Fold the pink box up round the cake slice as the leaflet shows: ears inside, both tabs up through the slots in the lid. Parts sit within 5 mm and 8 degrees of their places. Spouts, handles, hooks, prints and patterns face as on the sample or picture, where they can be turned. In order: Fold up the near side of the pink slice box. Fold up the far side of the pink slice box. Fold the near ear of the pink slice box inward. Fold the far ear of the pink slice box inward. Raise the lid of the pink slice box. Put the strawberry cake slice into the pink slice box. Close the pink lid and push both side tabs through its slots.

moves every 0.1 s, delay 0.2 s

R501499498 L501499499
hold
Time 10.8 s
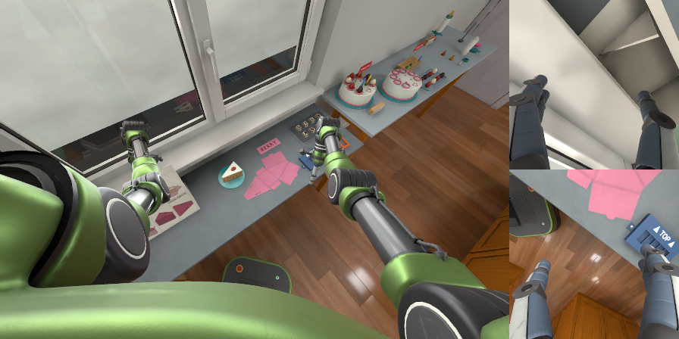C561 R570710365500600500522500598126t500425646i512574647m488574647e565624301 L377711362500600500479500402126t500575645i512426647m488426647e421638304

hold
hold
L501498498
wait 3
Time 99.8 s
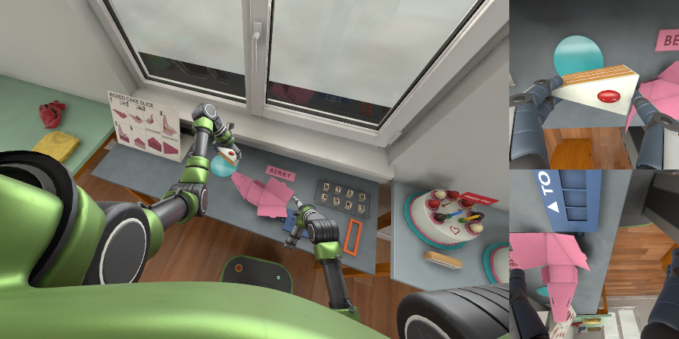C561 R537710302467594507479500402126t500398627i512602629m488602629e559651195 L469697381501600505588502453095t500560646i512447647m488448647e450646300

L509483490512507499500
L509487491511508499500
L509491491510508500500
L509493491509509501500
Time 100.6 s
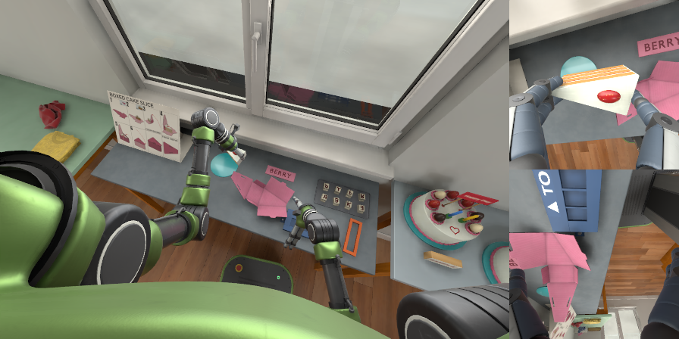C561 R537710302467594507479500402126t500398627i512602629m488602629e559651195 L475686376506595531579515441095t500560646i512447647m488449647e451652285

L509499491508512503500
L509499491508513504500
L509499491508513504500
L509499491508513504500
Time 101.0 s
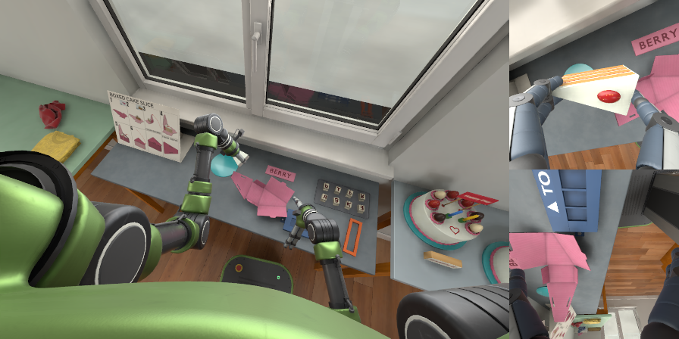C561 R537710302467594507479500402126t500398627i512602629m488602629e559651195 L478686373508591540569524432095t500560646i512448647m488449647e452654280

L509500490508514505500
L509499491509514505500
L508500491509515506500
L509499491508515506500
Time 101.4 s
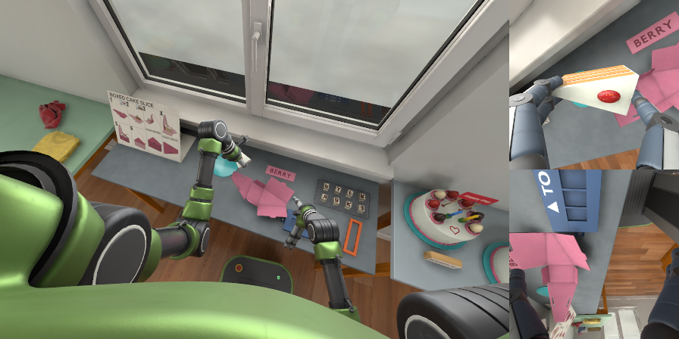C561 R537710302467594507479500402126t500398627i512602629m488602629e559651195 L481686371510587547556534425095t500560646i512448647m488449647e452655276

L509499491508515506500
L509499490508516507500
L509499491509516507500
L509500491508517508500
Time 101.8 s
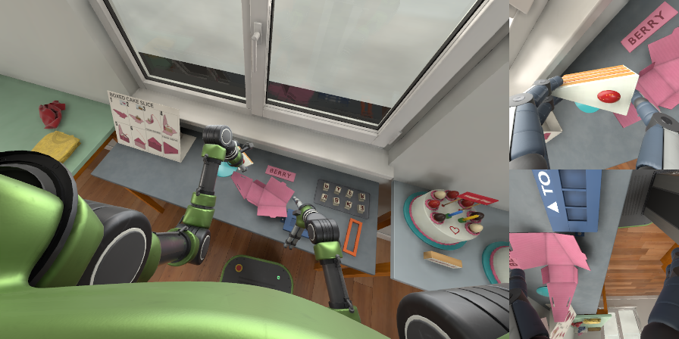C561 R537710302467594507479500402126t500398627i512602629m488602629e559651195 L485686368513583554539545420095t500560646i512448647m488449647e452656271

L509500491508517508500
L508499491508518508500
L508499491507518509500
L508499491507518509500
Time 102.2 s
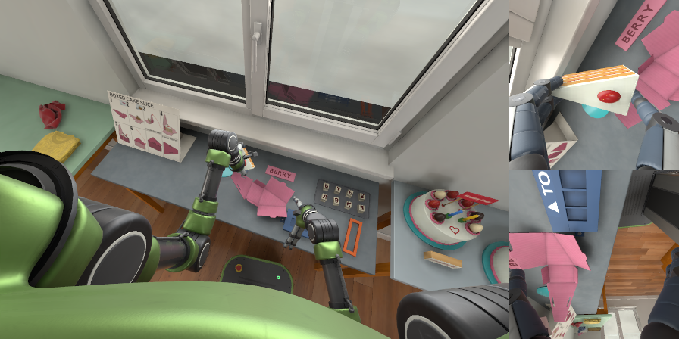C561 R537710303467594507479500402126t500398627i512602629m488602629e559651195 L488686365517579559518556419095t500560646i512448647m488449647e452657267

L509499491507518510500
L509499491507518510500
L509500491506519511500
L508499491505519511500
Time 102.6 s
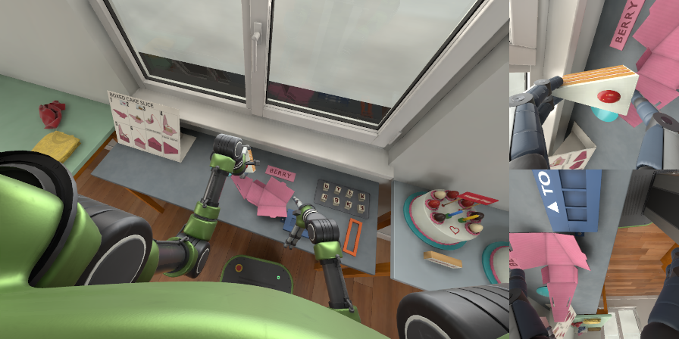C561 R537710303467594507479500402126t500398627i512602629m488602629e559651195 L491686363522576562494564423095t500560646i512448647m488449647e452657264

L508499492505519511500
L509499492505519511500
L509499492504519511500
L509499491504519511500
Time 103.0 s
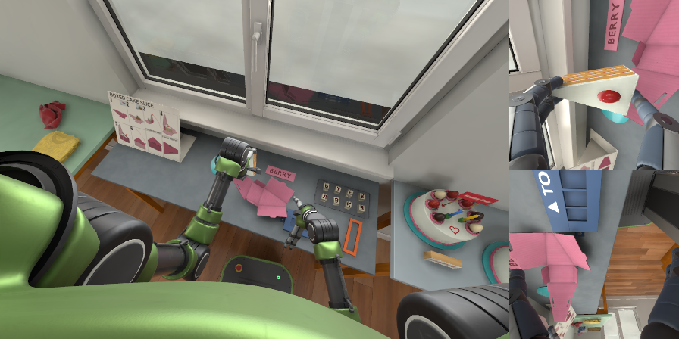C561 R537710303467594507479500402126t500398627i512602629m488602629e559651195 L494686360526575561469566432095t500560646i512448647m488449647e452657262

L508500491503519512500
L509502491502518512500
L509504492501518512500
L509505492500517511500
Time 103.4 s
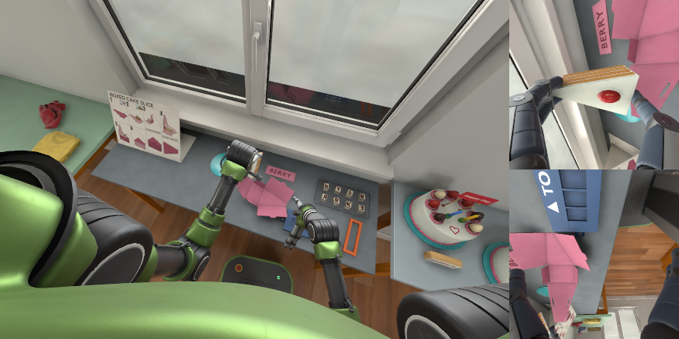C561 R537710303467594507479500402126t500398627i512602629m488602629e559651195 L497686357530576558446564445095t500560646i512448647m488449647e452657261

L509507492499517511500
L509509492498516511500
L509510492497515511500
L509510492496515511500
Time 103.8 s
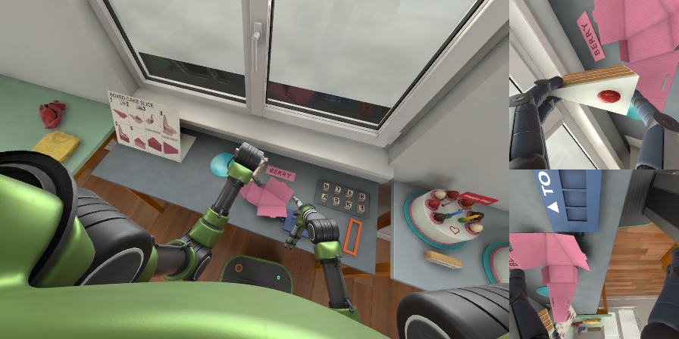C561 R537710303467594507479500402126t500398627i512602629m488602629e559651195 L501689355531580552427555459095t500560646i512448647m488449647e453657262

L509511492496514510500
L509511492496514510500
L509511492496514509500
L509511492496514509500
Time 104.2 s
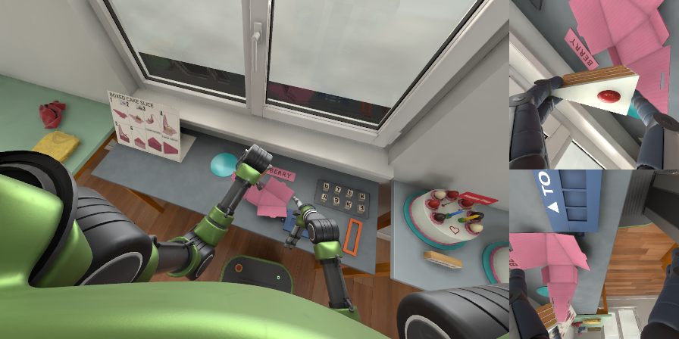C561 R537710303467594507479500402126t500398627i512602629m488602629e559651195 L504693352529586543414543472095t500560646i512448647m488449647e455657264

L509511492495513508500
L509511492495512508500
L509511492495512508500
L509511492495512508500
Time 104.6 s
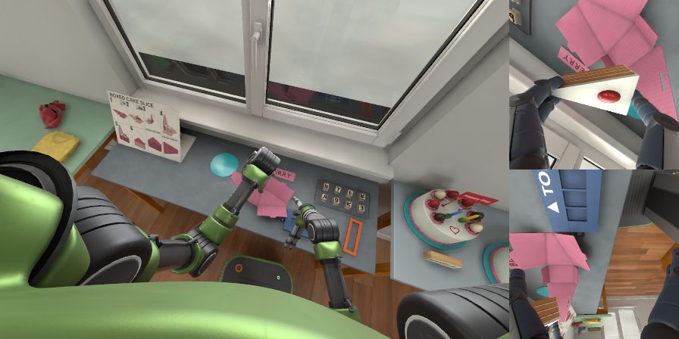C561 R537710303467594507479500402126t500398627i512602629m488602629e559651195 L507697349525591534406532485095t500560646i512448647m488449647e457657266

L509511492495512508500
L509511493495511508500
L509511492494511508500
L509511493494510507500
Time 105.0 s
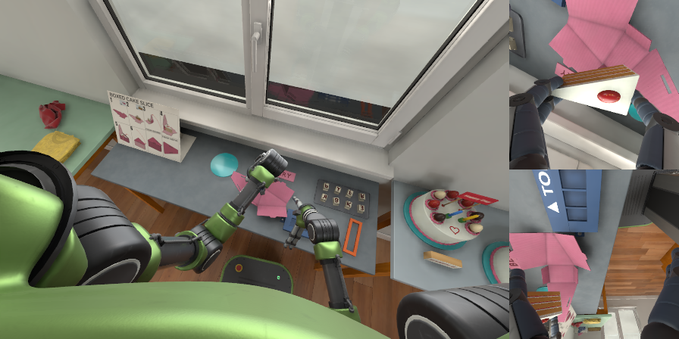C561 R537710303467594507479500402126t500398627i512602629m488602629e559651195 L510701347520595525402522497095t500560646i512448647m488449647e460656269

L509511492494510507500
L509511492494509507500
L509512492494509507500
L510513493493508507500
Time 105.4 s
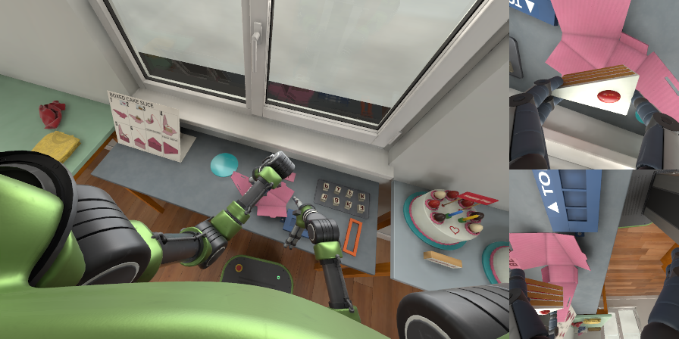C561 R537710303467594507479500402126t500398627i512602629m488602629e559651195 L513706344514598516401513508095t500560646i512448647m488449647e464655271

L510515492492507508500
L510516493492506508500
L509519492494507506500
L509521492496509504500
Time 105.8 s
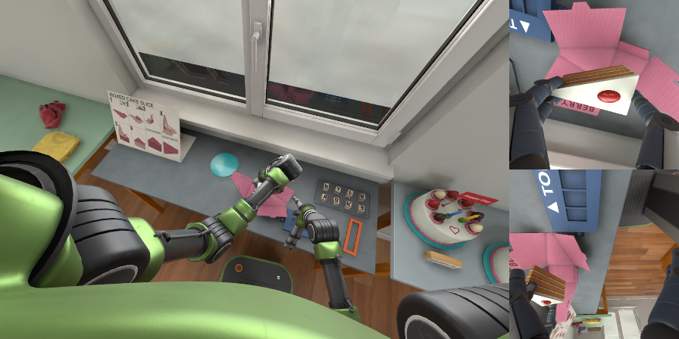C561 R537710303467594507479500402126t500398627i512602629m488602629e559651195 L517711342506600506402505518095t500560646i512448647m488449647e469653275

L508522491498510502500
L508521492500510501500
L506517493500508500500
L504511496500506499500
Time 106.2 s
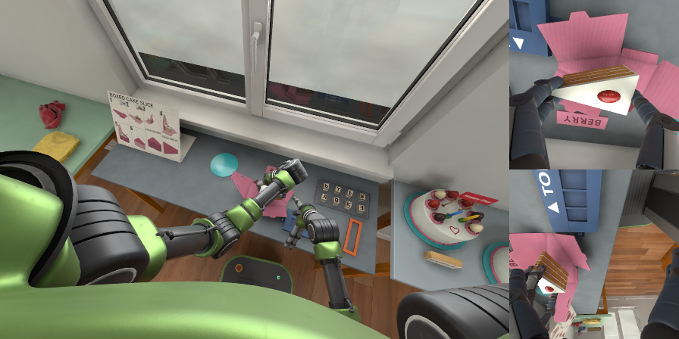C561 R537710302467594507479500402126t500398627i512602629m488602629e559651195 L520718339500600500404500527095t500560646i512448647m488449647e473652277

L502505497
hold
L500500499
hold
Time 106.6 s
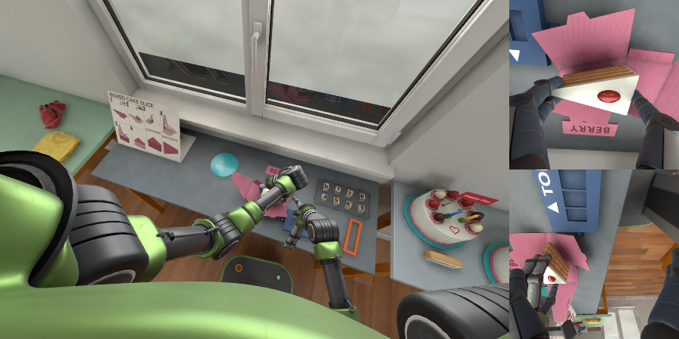C561 R537710302467594507479500402126t500398627i512602629m488602629e559651195 L522723337500600500406500535095t500560646i512448647m488449647e474652276

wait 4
L498499500
hold
hold
hold
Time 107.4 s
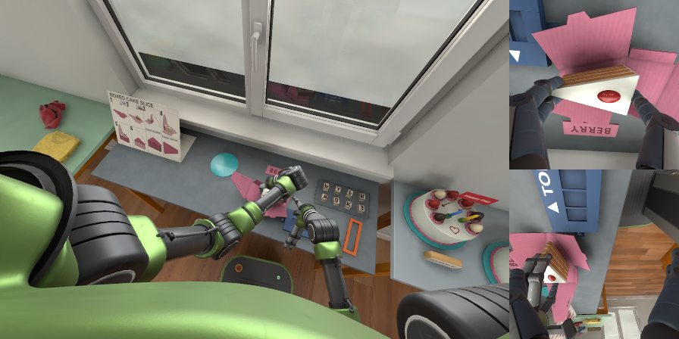C561 R537710302467594507479500402126t500398627i512602629m488602629e559651195 L522723337500600500406500535095t500560646i512448647m488449647e474652276

L500500498
L500502497
L500503496
L500505496t500492501i500506500m500506500
Lt500497501i500500501m500500501
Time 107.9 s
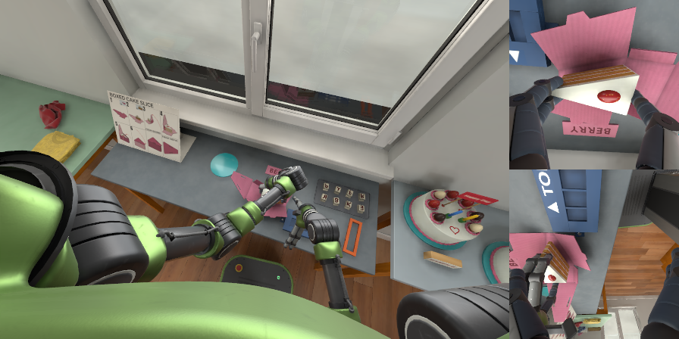C561 R537710302467594507479500402126t500398627i512602629m488602629e559651195 L522724337500600500406500535095t500560646i512448647m488449647e474652276

L500502498t500506501i500489501m500489501
L500500499500501500500t500511500i500483500m500482500
Lt500512499i500483499m500482499
Li500488498m500487498
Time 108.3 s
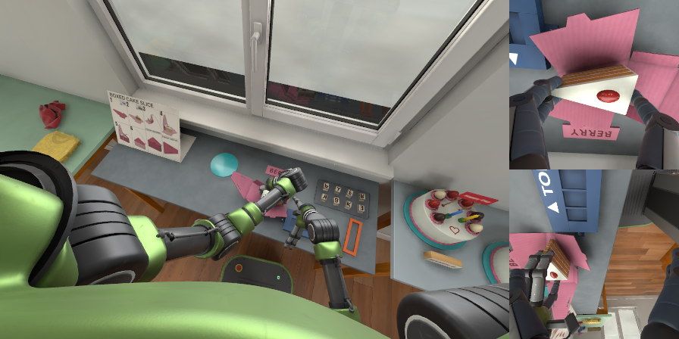C561 R537710302467594507479500402126t500398627i512602629m488602629e559651195 L522725336500600500406500535098t500560647i512445648m488446648e474652276

Li500496499m500495499
Lm500499499
Lm500501500
L499498499
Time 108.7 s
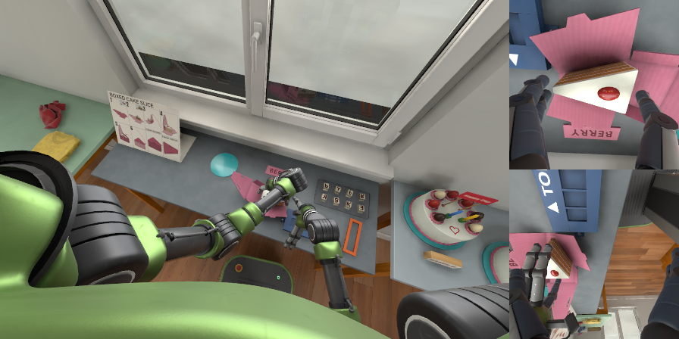C561 R537710303467594507479500402126t500398627i512602629m488602629e559651195 L522725336500600500407500536126t500572646i512429647m488429647e474652276

L499495499
L499487499
L498478499t500496500i500504500m500504500
L495471501500501500500i500505500m500505500
L490467503500503500500t500496500
